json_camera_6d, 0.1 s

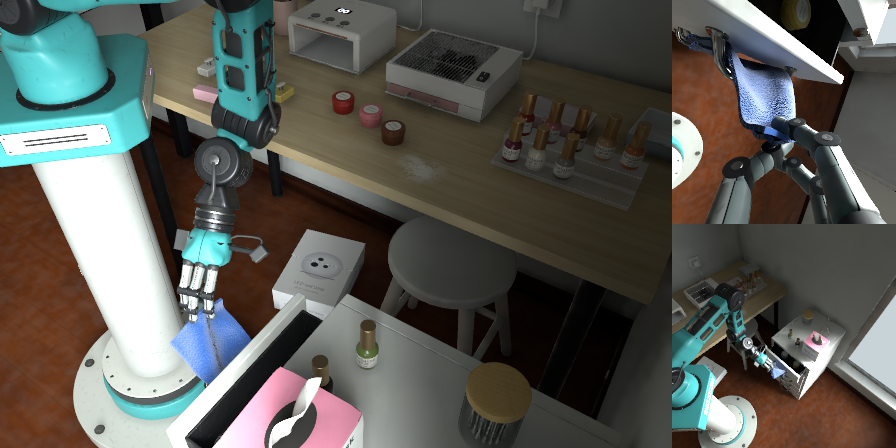R -209 131 871, -18 98 2, -13 0 -99, 0, tips 0 1 119, 19 -4 120, 0 15 126, -19 -9 117. Camera 1389, -2 -74 -68
{"arm": {"position": [-0.209, 0.131, 0.871], "rotation": [0.975, 0.182, -0.129, -0.131, 0.000, -0.991], "gripper": 0.000, "thumb": [0.000, 0.001, 0.119], "index": [0.019, -0.004, 0.120], "middle": [0.000, 0.015, 0.126], "ring": [-0.019, -0.009, 0.117]}}

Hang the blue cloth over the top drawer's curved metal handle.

{"arm": {"position": [-0.222, 0.138, 0.890], "rotation": [0.986, 0.158, -0.058, -0.059, -0.002, -0.998], "gripper": 0.000, "thumb": [0.000, 0.018, 0.107], "index": [0.019, -0.010, 0.117], "middle": [0.000, -0.009, 0.116], "ring": [-0.019, -0.010, 0.117]}}
